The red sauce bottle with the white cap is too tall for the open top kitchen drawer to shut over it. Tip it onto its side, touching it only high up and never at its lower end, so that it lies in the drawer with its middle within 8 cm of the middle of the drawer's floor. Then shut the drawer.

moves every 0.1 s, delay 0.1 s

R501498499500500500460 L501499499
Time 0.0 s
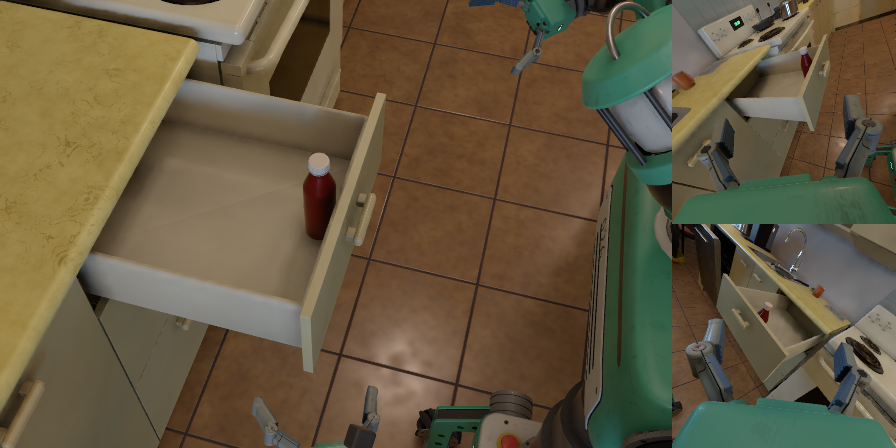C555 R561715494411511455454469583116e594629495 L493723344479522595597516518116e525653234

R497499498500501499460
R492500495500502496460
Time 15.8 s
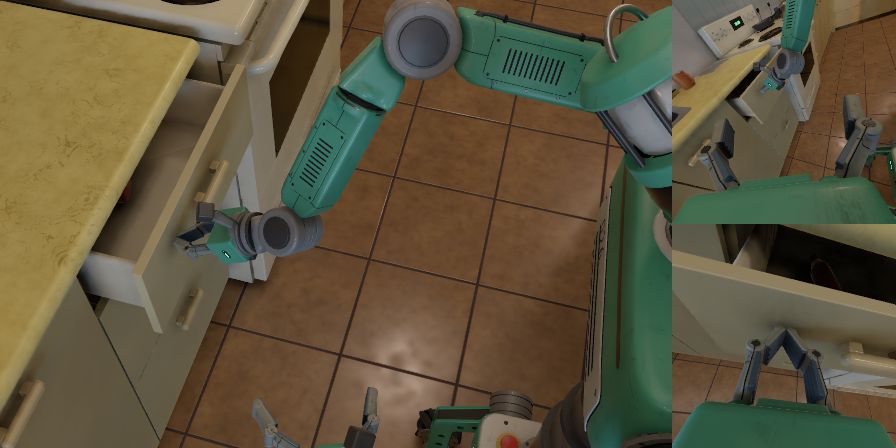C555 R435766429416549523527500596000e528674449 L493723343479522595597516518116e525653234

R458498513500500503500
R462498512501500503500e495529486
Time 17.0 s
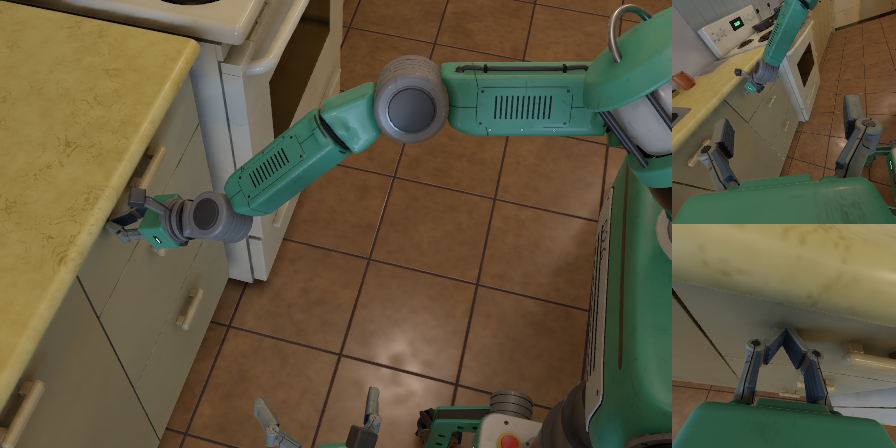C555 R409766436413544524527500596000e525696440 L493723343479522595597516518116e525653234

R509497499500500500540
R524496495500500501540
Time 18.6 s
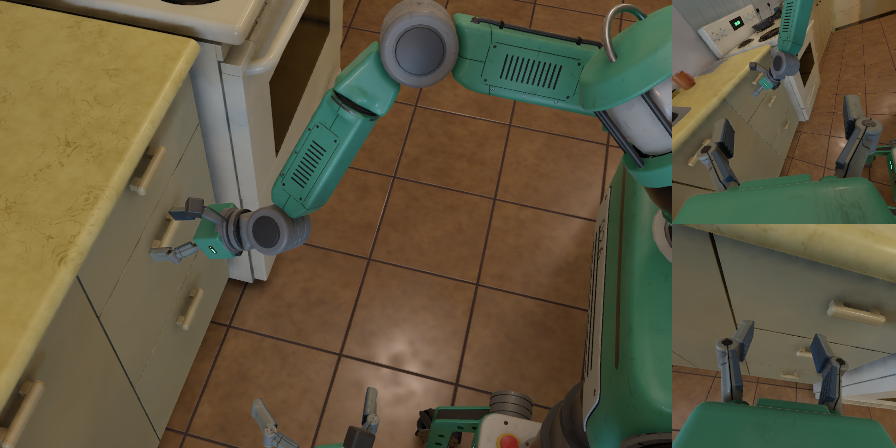C555 R431764430413543524527500596070e527677448 L492723343479522595597516518116e525653234

hold
hold
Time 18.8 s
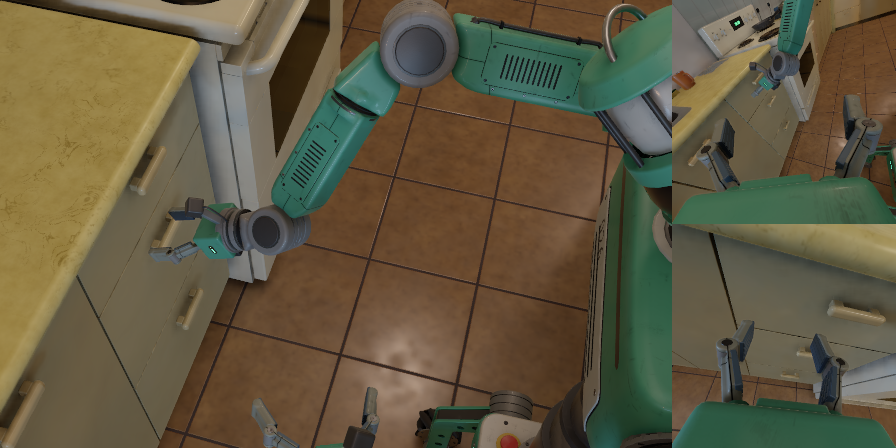C555 R431764430413543524527500596070e527677448 L492723343479522595597516518116e525653234

hold
hold
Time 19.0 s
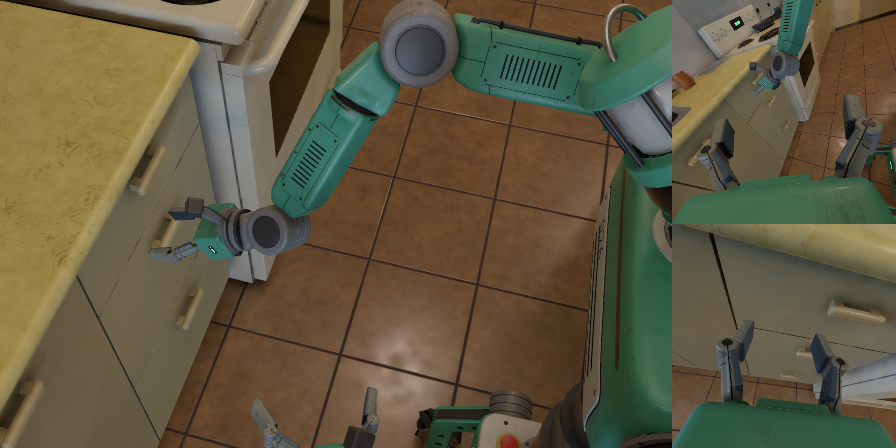C555 R431764430413543524527500596070e527677448 L492723343479522595597516518116e525653234

hold
hold
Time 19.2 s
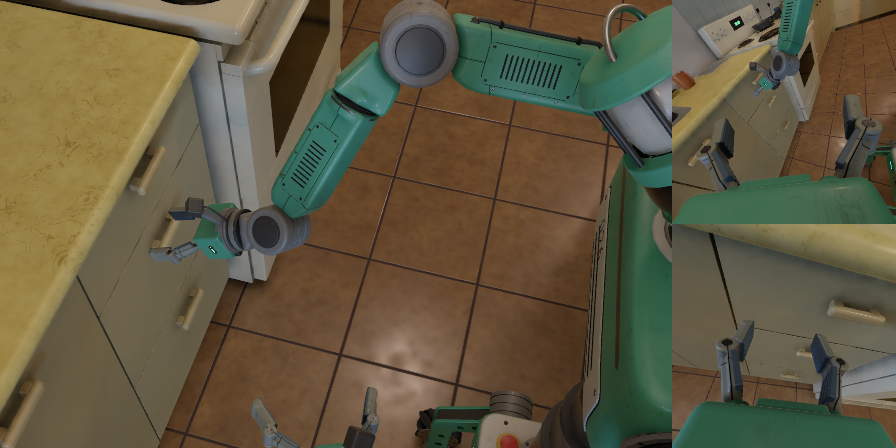C555 R431764430413543524527500596070e527677448 L492723343479522595597516518116e525653234

hold
hold
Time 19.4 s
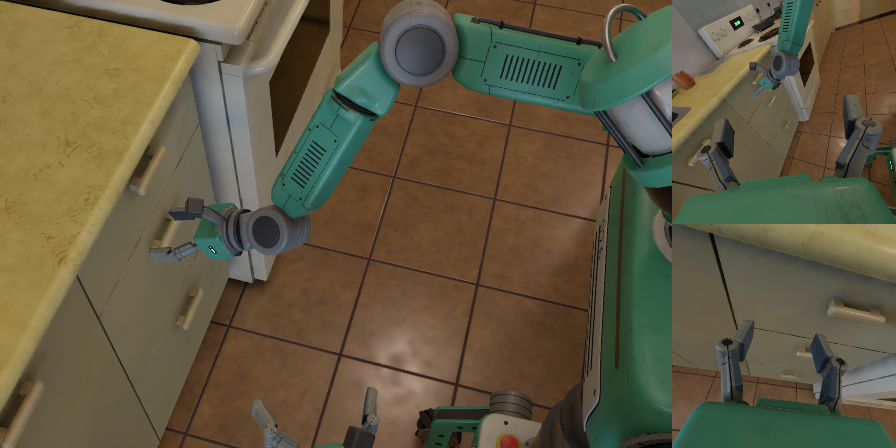C555 R431764430413543524527500596070e527677448 L492723343479522595597516518116e525653234

hold
hold
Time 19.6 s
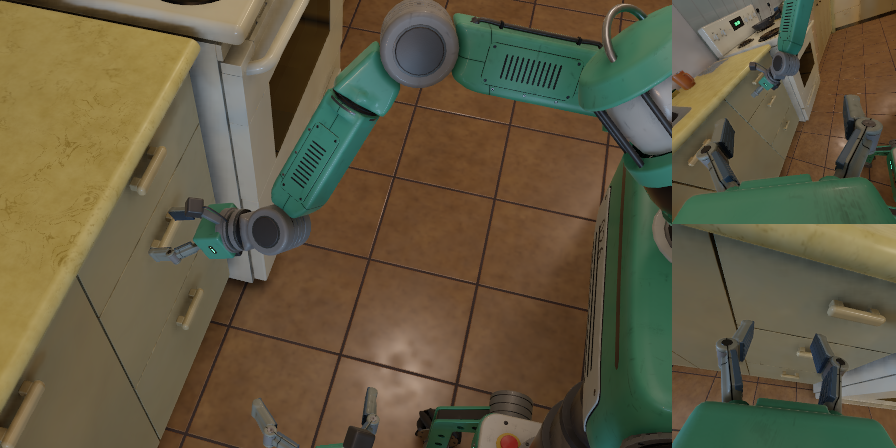C555 R431764430413543524527500596070e527677448 L492723343479522595597516518116e525653234

done
